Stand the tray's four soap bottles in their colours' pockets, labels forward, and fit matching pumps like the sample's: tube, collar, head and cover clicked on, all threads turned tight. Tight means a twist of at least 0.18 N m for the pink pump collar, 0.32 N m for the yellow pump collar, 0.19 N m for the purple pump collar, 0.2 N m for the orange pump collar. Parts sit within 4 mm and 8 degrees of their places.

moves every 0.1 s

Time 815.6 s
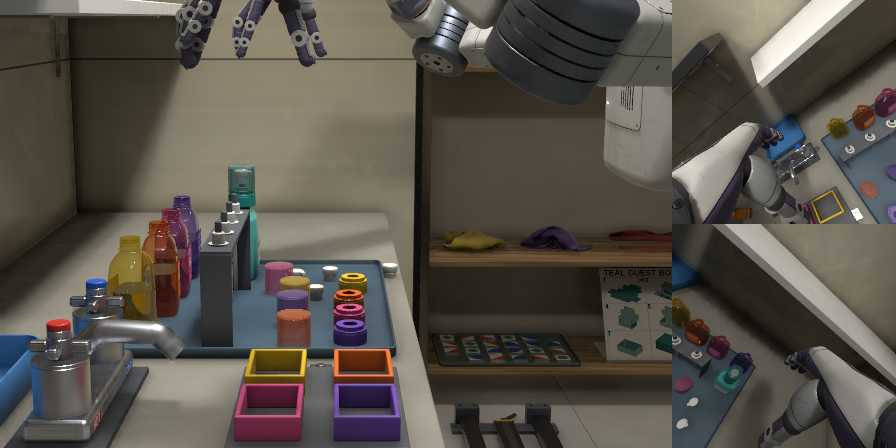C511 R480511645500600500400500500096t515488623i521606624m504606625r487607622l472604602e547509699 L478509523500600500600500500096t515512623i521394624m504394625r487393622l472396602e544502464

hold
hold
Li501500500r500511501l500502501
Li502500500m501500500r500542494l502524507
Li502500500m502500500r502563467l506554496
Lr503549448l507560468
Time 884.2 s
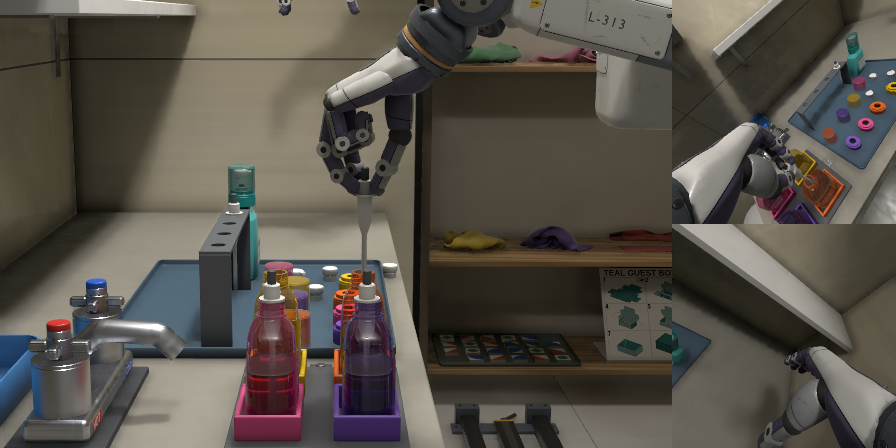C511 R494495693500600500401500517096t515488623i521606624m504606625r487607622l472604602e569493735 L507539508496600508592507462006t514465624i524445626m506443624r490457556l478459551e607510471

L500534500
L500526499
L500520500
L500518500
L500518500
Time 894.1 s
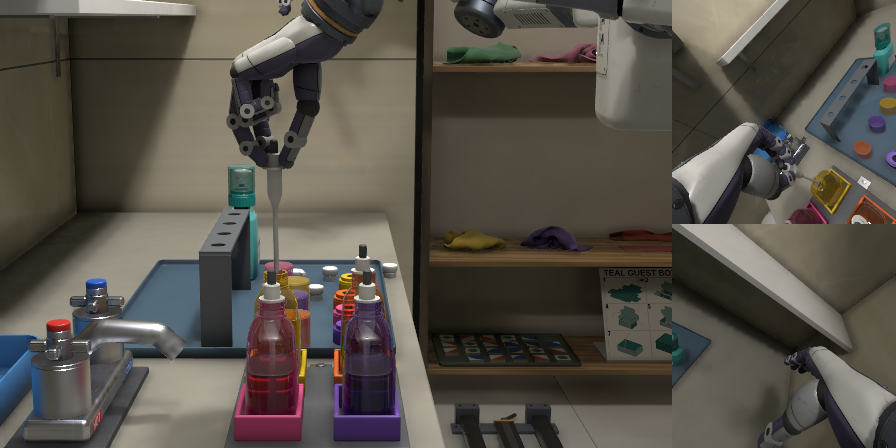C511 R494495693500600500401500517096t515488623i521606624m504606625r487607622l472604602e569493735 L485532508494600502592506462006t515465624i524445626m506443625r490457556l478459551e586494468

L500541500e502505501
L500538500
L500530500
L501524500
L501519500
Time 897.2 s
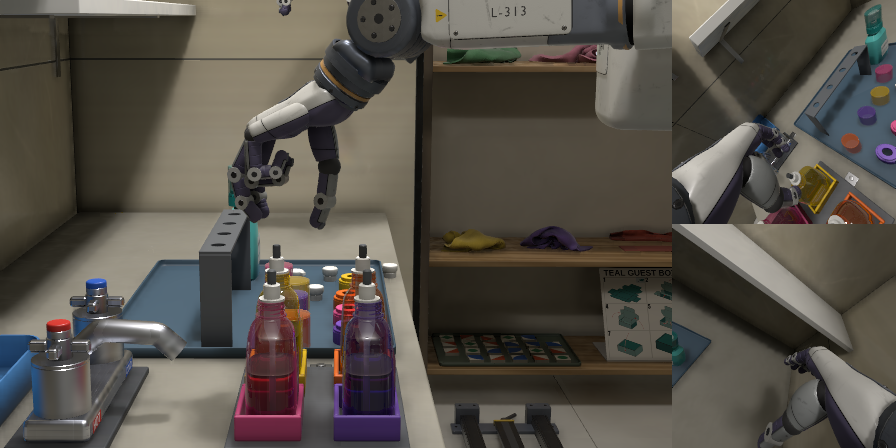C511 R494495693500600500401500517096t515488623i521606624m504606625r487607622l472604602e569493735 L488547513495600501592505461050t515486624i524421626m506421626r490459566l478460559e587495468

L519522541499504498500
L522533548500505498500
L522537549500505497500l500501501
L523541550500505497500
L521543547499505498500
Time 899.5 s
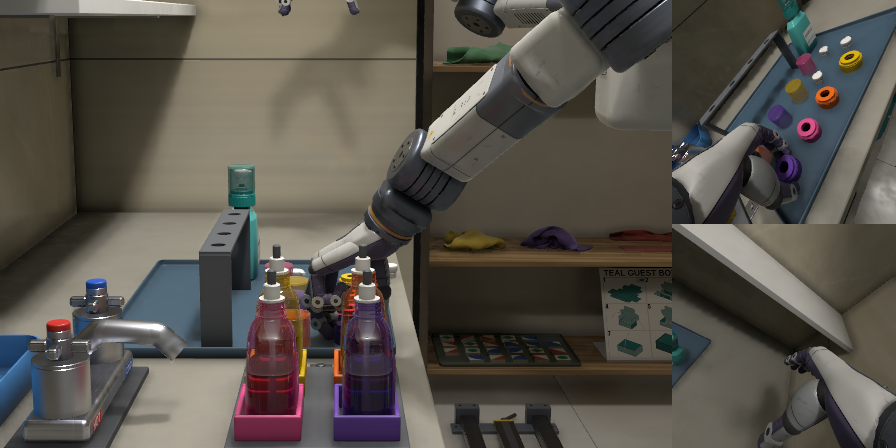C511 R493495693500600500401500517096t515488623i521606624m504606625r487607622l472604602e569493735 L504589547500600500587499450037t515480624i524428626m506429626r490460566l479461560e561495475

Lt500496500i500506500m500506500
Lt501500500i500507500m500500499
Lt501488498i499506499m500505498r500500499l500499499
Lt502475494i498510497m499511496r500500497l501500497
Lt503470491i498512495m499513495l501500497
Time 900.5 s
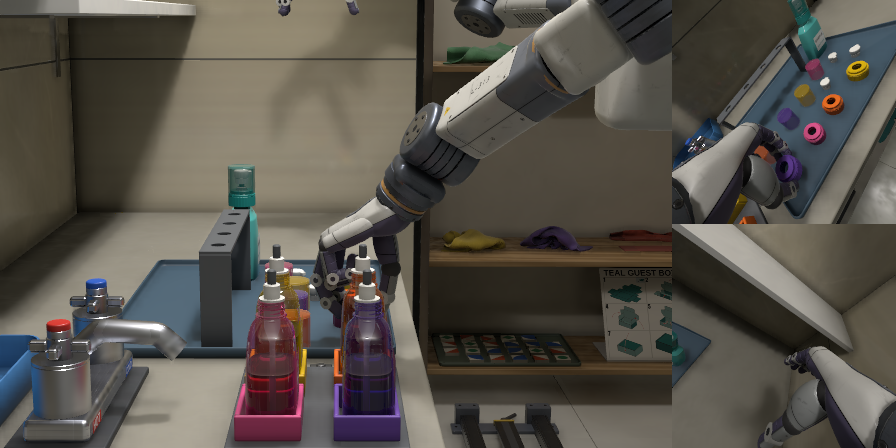C511 R493495693500600500401500517096t515488623i521606624m504606625r487607622l472604602e569493735 L508580545501600500592499461031t515478624i524431626m506432625r491460560l479461554e567494473

L522447478500458500500t502474492m500512495l500499498
L518445469500448500500t502471491i498515496m500514495r499499498l500499498
L512449462500442500500t502470490i498516495m499514494
L506455458500440500500r500499498l500499499
L501461455499439500500r500499499
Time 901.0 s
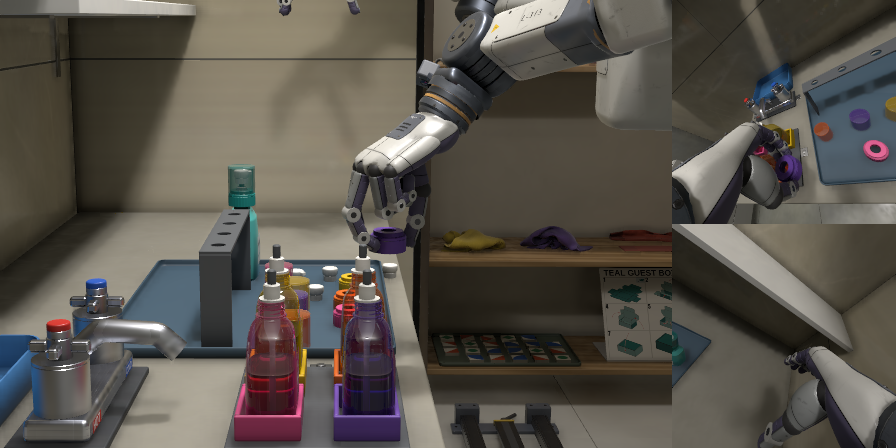C511 R494495693500600500401500517096t515488623i521606624m504606625r487607622l472604602e569493735 L514558532500600501594500535031t515478624i524432625m506432625r490459557l479460552e579491469

L496467452499439499500l500499499
L493472450499439499500
L491477447500439499500r500499499
L489480443499439500500
L489485446499446499500
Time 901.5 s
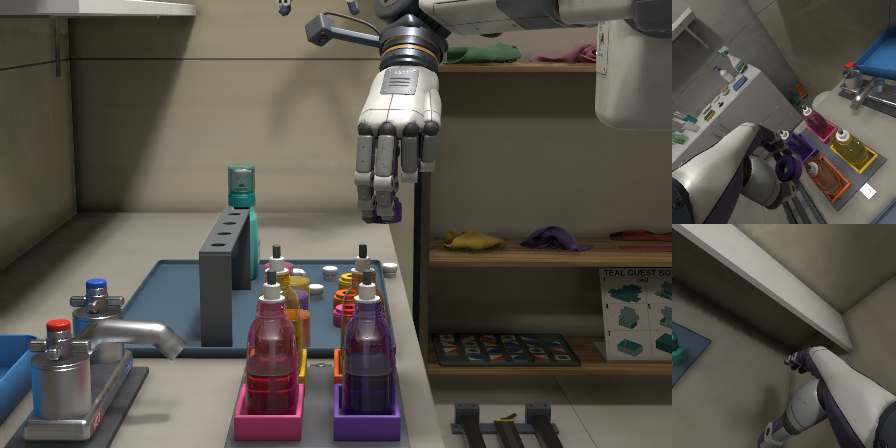C511 R494495693500600500401500517096t515488623i521606624m504606625r487607622l472604602e569493735 L511544505499600500514500599031t515478624i524432625m505432625r490458556l478459551e573490471

L491491456499458499500
L493496465500470499500
L494498470499476500500
L494498470499477500500
L495502468499477500500
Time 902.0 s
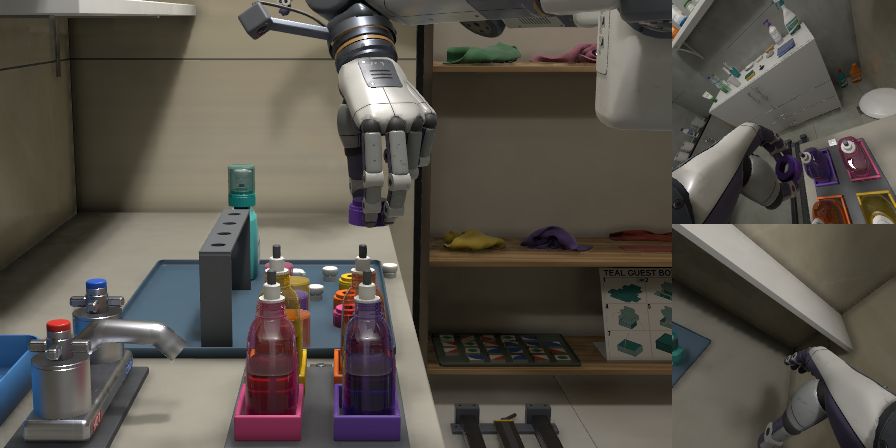C511 R494495693500600500401500517096t515488623i521606624m504606625r487607622l472604602e569493735 L508542489500600500466500594031t515478624i524432625m505432625r490458556l478459551e570488472

L496507467500479500500
L498513476500485500500
L499514487500492500500
L500510497
hold
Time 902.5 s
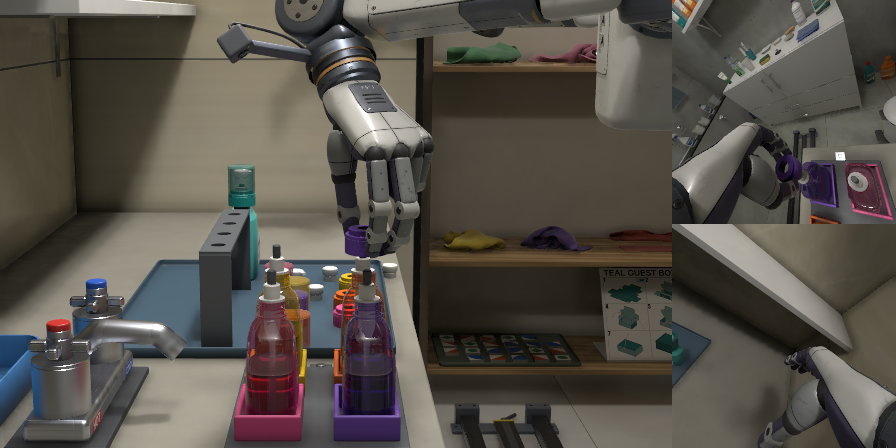C511 R493495693500600500401500517096t515488623i521606624m504606625r487607622l472604602e569493735 L507547481501600500450500586031t515478624i524432625m505432625r490458556l478459551e569488472

hold
hold
Lt501470490r499499500
hold
hold
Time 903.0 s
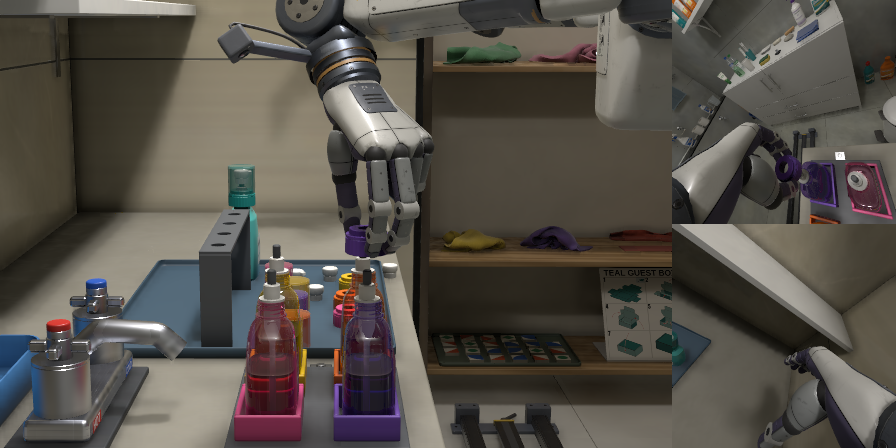C511 R493495693500600500401500517096t515488623i521606624m504606625r487607622l472604602e569493735 L507547481500600500450500587031t514477624i524432625m505432625r490457556l478459551e569488472

L500506501
L500512501
L501517502500500501500
L501517502
L501516501
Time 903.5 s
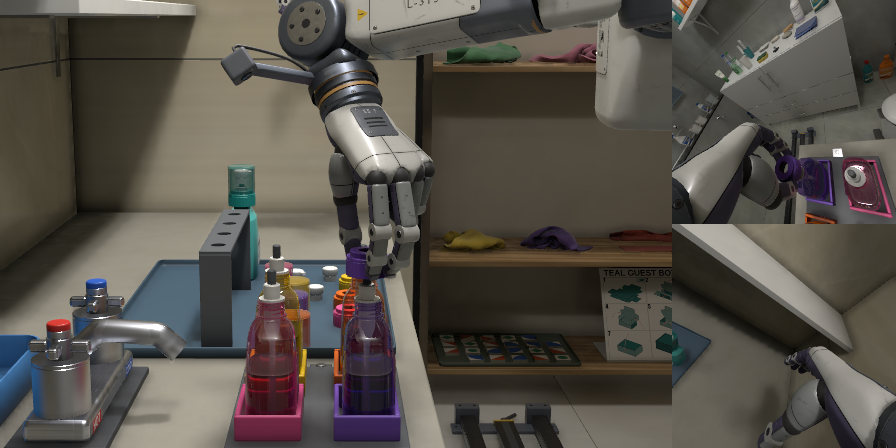C511 R493495693500600500401500517096t515488623i521606624m504606625r487607622l472604602e569493735 L507552481500600500450500587031t514477624i524432625m505432625r489457556l478459551e568489472

L500514500
L500513500
L500511501
L500508500
hold
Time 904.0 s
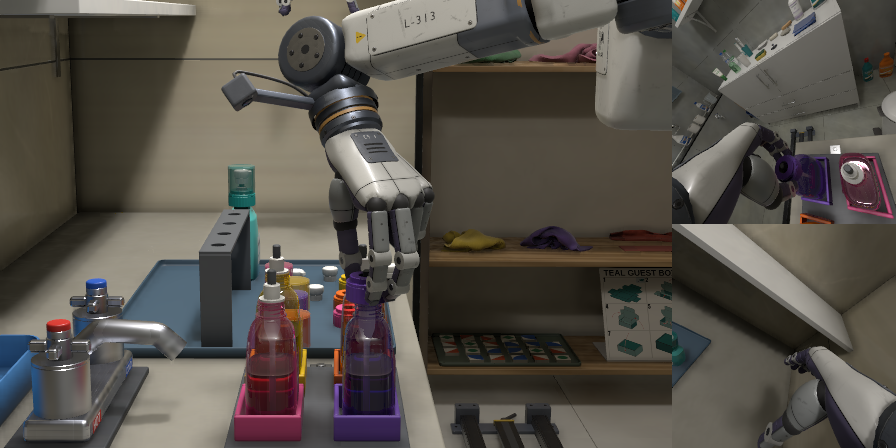C511 R493495693500600500401500517096t515488623i521606624m504606625r487607622l472604602e569493735 L507558481500600500450500587031t514477624i524432625m505432625r489457556l478459551e567489472

hold
L501499499
hold
hold
L500502500
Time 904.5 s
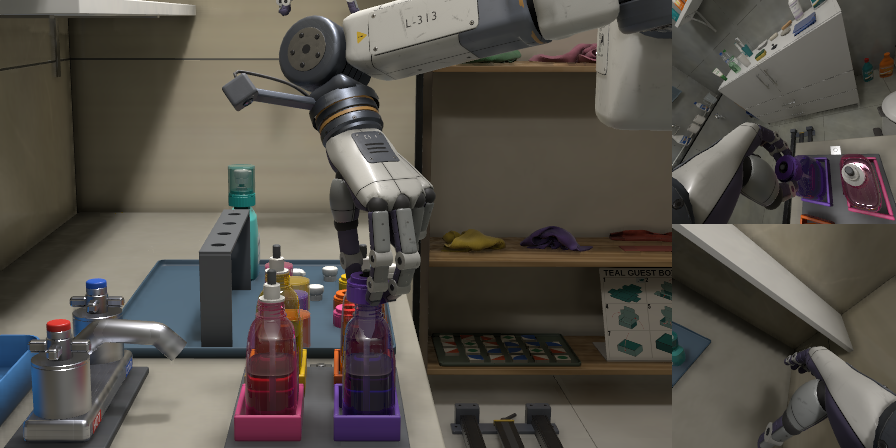C511 R493495693500600500401500517096t515488623i521606624m504606625r487607622l472604602e569493735 L507558481500600500450500587031t514477624i524432625m505432625r489457556l478459551e568489472

L500504500
hold
hold
hold
L500501500500501500500
L500503500500508500500
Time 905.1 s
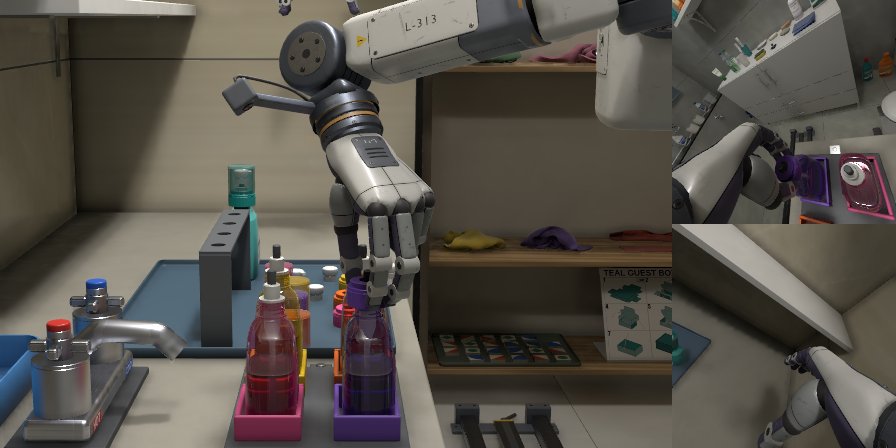C511 R494495693500600500401500517096t515488623i521606624m504606625r487607622l472604602e569493735 L507559481500600500451500587031t514477624i524432625m505432625r489457556l478459551e567489472

L500506500500517500500
L501505500500531500500
L501504500500543500500
L501503500500551500500
L500502500500554500500
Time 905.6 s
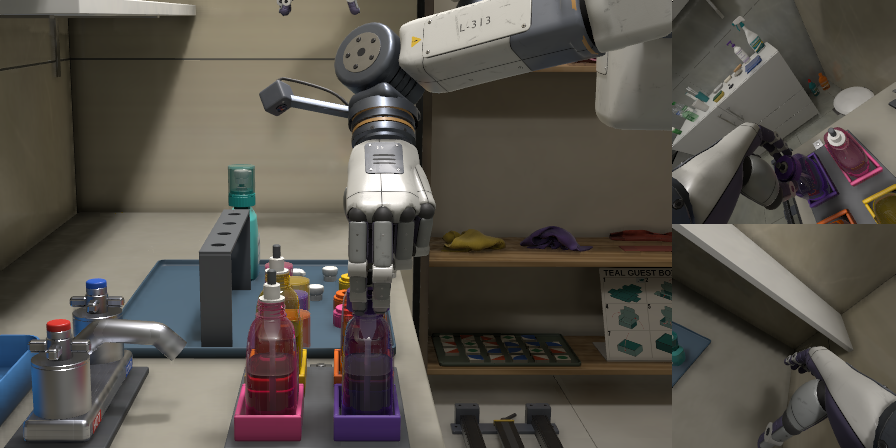C511 R494495693500600500401500517096t515488623i521606624m504606625r487607622l472604602e569493735 L507561481500600500499500600030t514477624i524432625m505432625r489457556l478459551e578491469

L500502500500554500500
L501501500500554500500
L501501500500553500500
L501502500500554500500
L501502499500554501500
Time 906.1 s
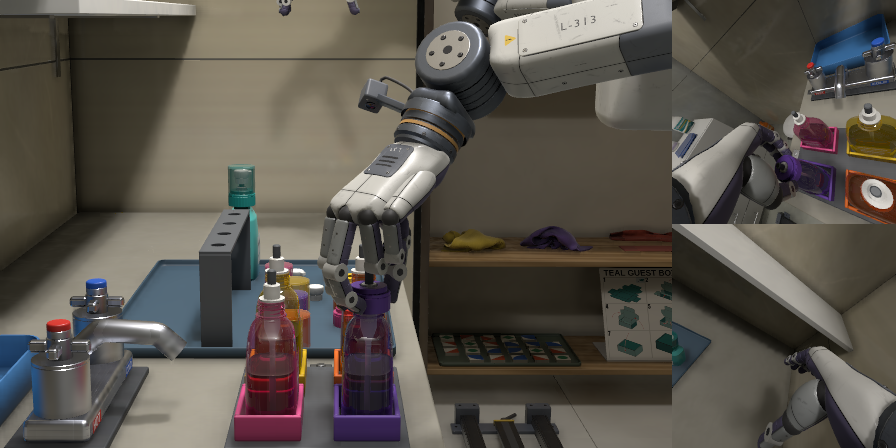C511 R494495693500600500401500517096t515488623i521606624m504606625r487607622l472604602e569493735 L507561482501600500576499565030t514477624i524432625m505432625r489457556l478459551e601492468

L501502499500554501500
L502502499500553501500
L501502500503550500500t504470490m500514495
L500502500505546500500
L500502500504549499500
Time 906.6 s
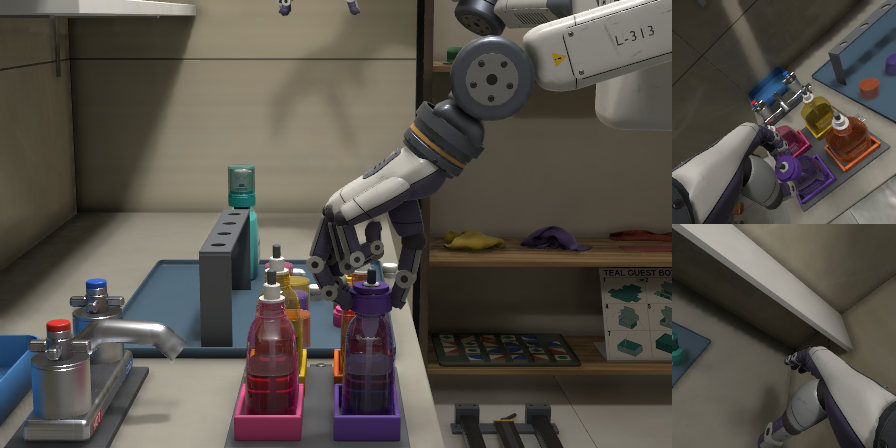C511 R494495693500600500401500517096t515488623i521606624m504606625r487607622l472604602e569493735 L507560482501600503598499482031t515477624i524432625m505432625r489457556l478459551e608487469

L500502499499557501500
L500502499497561502500
L500502499499560502500
L500503499500556501500
L500502499501554500500
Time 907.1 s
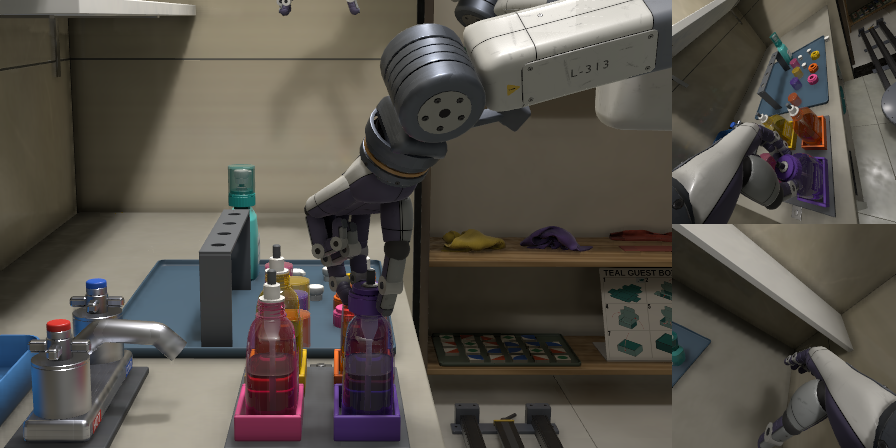C511 R494495693500600500401500517096t515488623i521606624m504606625r487607622l472604602e569493735 L507561481499600500546500411030t515477624i524431625m506432625r489457556l478459551e595492468

L500502499500554499500
L500502499500554499500t501470490i498517495
L500502500500554499500
L500501500500554499500
L500501499499554499500
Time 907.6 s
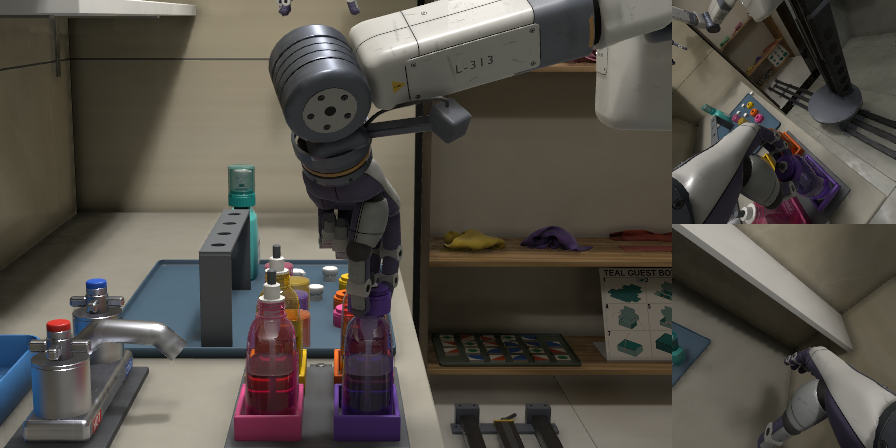C511 R494495693500600500401500517096t515488623i521606624m504606625r487607622l472604602e569493735 L507561481499600500462500408030t514477624i524432625m506432625r489457556l478459551e572491471

L500502499499553499500
L500502499499554499500
L500501500499553499500
L500501500499553499500
L500501500500552499500
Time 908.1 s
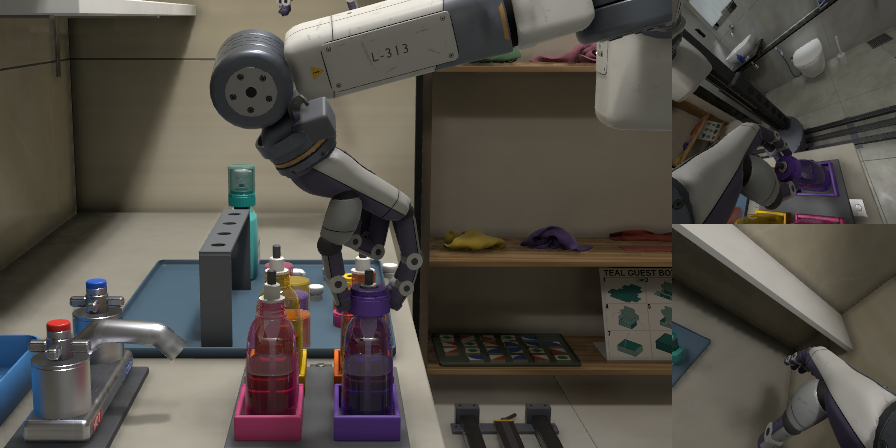C511 R493495693500600500401500517096t515488623i521606624m504606625r487607622l472604602e569493735 L507561481499600500405499469030t514477624i524432625m506432625r489457556l478459551e560491476

L500501499500543499500
L500501500500526500500
hold
L500501499
hold
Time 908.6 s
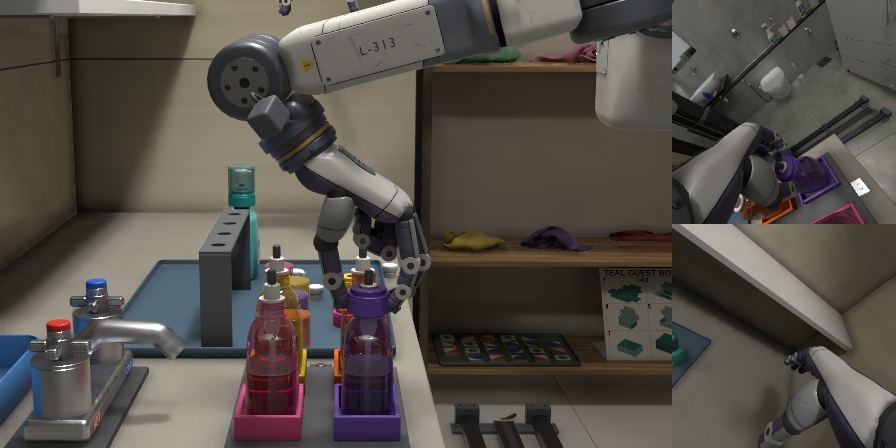C511 R494495693500600500401500517096t515488623i521606624m504606625r487607622l472604602e569493735 L507561481499600501400499500030t514477624i524432625m506432625r489457556l478459551e558491476

Lt502476493i498513496m500511496
Lt501491498i499505499m500504499
Lt500501500i500499500m500499500
Lt500502500i500497500m500497500
Lt500502500i500496500m500497500
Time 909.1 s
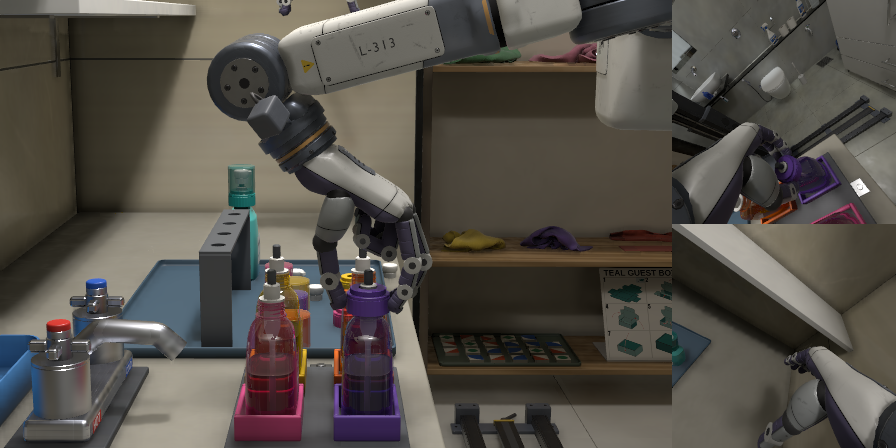C511 R494495693500600500401500517096t515488623i521606624m504606625r487607622l472604602e569493735 L507561481499600500400499500035t514480624i524430625m506430625r489457556l478459551e558491476

hold
Lt500505500i500495500m500495500r500500501l500500501
L499499500500496500500t501504500i500495500m500494500r500502503l500501503
L499498500499489499500r501503504l501503504
L499498500499471499500t501500500m501498500r501503505l501502505
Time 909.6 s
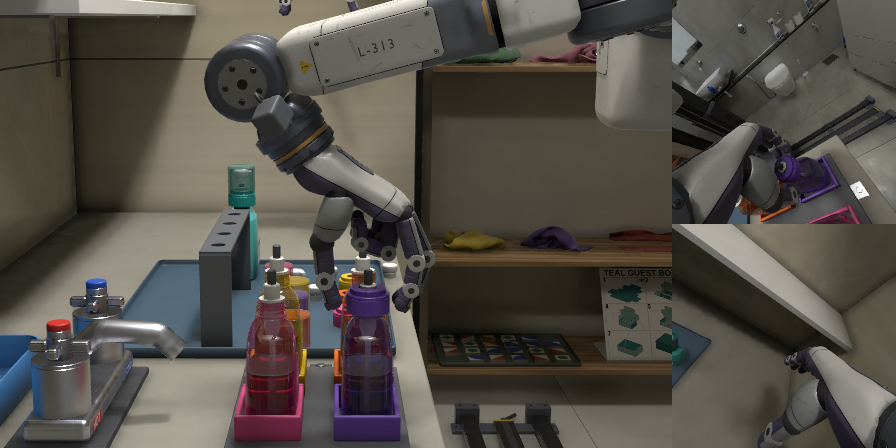C511 R494495693500600500401500517096t515488623i521606624m504606625r487607622l472604602e569493735 L507561481500600500400500494046t515484624i524423625m506423625r490459559l478460554e558492476

L499499500500454500500r500501506
L500500499500442501500r500499504
L500500499500438501500r500499503l500500502
L501500500501438500500
L500499500501437501500l500500502
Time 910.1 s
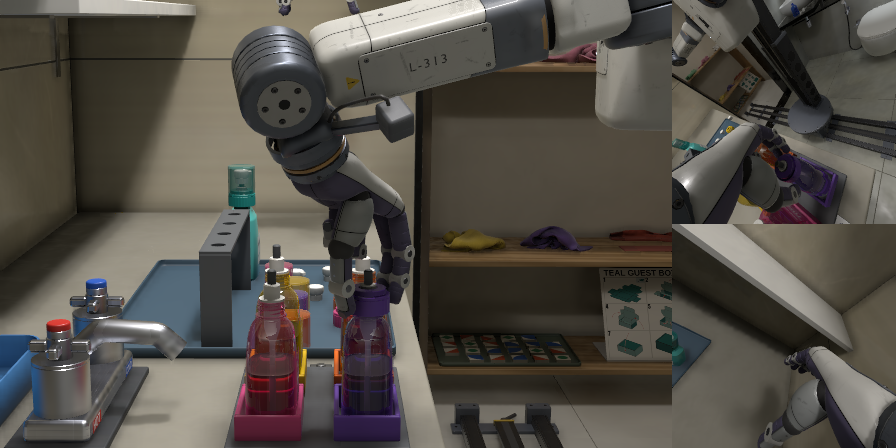C511 R494495693500600500401500517096t515488623i521606624m504606625r487607622l472604602e569493735 L507561481501600500448500414046t515484624i524423625m507423625r490460565l478461558e565492473

L500500500500438501500
L500499500500438501500
L501500500500438501500
L501499500500438501500
L501500501500439501500
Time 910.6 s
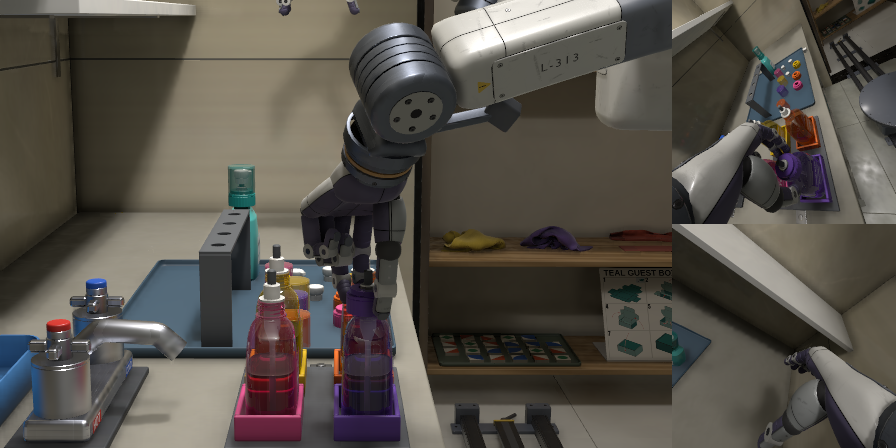C511 R494495693500600500401500517096t515488623i521606624m504606625r487607622l472604602e569493735 L507561481501600499545499411046t515484624i524423625m507423625r490460566l478461559e588489468

L500500501500440501500e553498499
L500500501500447502500
L500499501500456502500
L500499500500461501500
L500500501500464500500
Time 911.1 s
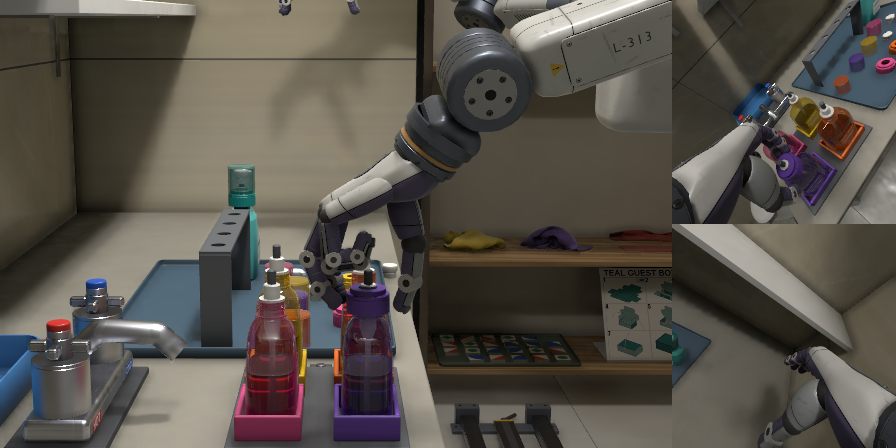C511 R494495693500600500401500517096t515488623i521606624m504606625r487607622l472604602e569493735 L507561481501600499593499463046t515484624i524423625m507423625r490460566l478461559e605484468

L500500502500466501500
L500500502500468501500e503494501
L500500501501469501500e504510500
L499500500501464500500e506525498
Re501500500 L499501499500458500500e498528498
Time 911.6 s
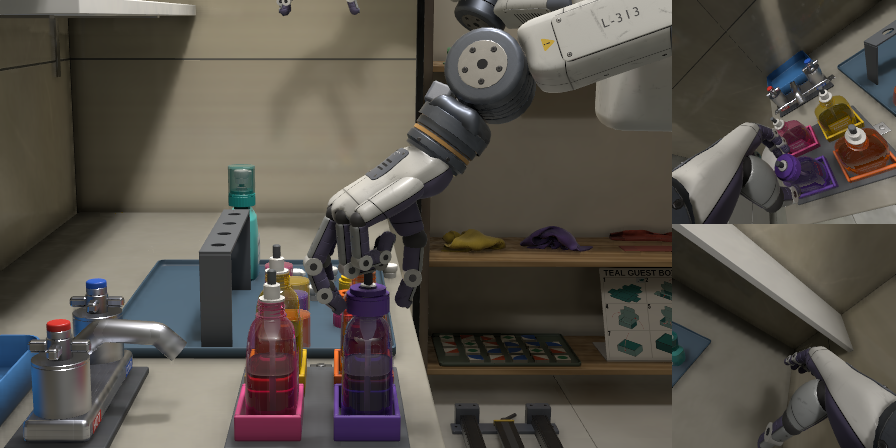C511 R494495693500600500401500517096t515488623i521606624m504606625r487607622l472604602e569493735 L507561481501600501597499522046t515484624i524423625m507423625r490460566l478461559e607484469

L498499499499452500500
L499499499499445500500
L499500500500440500500
L499500500500437500500
L499500499499437500500
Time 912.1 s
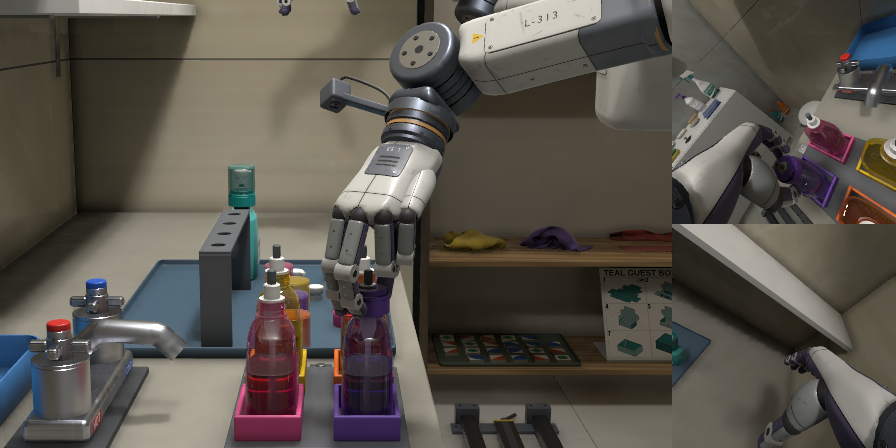C511 R494495693500600500401500517096t515488623i521606624m504606625r487607622l472604602e569493735 L507560481499600501542500591046t515484624i524423625m507423625r490460566l478461559e593490468

L500500499499437499500
L501501500500437499500
L501501501501437499500
Re500500501 L501501501501438499500e454499514
L501501501501437498500
